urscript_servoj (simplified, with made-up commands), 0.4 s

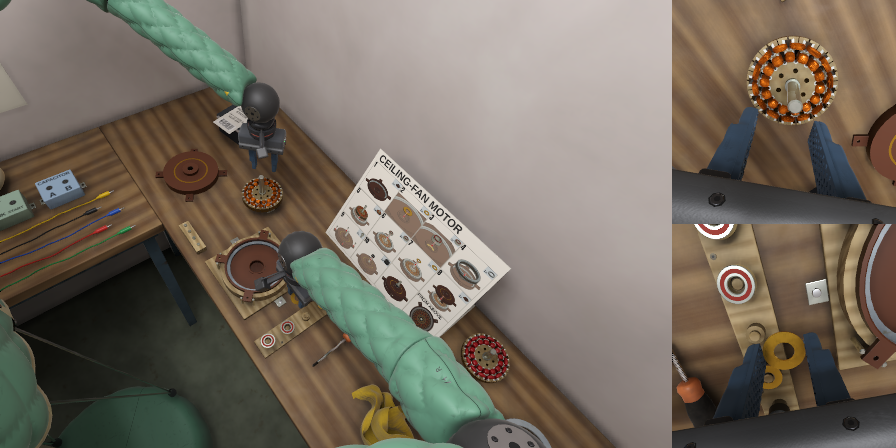R joints 87 36 -119 114 -107 63 -96, 619 -98 903, 0 0 -100, 2 100 0, 33. L joints 99 43 -125 103 -90 60 -78, 752 235 983, 0 0 -100, -69 72 0, 43. Torso joints 845. Base. Camera 365 -404 1801, 43 38 -82, 77 -63 10
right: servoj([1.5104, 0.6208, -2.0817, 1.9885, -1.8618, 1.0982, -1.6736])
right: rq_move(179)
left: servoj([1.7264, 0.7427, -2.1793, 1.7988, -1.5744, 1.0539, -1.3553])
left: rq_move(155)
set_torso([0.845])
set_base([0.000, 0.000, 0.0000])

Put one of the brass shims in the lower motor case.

right: servoj([1.4963, 0.4612, -2.0414, 1.9538, -1.8399, 1.1350, -1.5572])
right: rq_move(193)
set_base([0.000, 0.000, -0.0006])
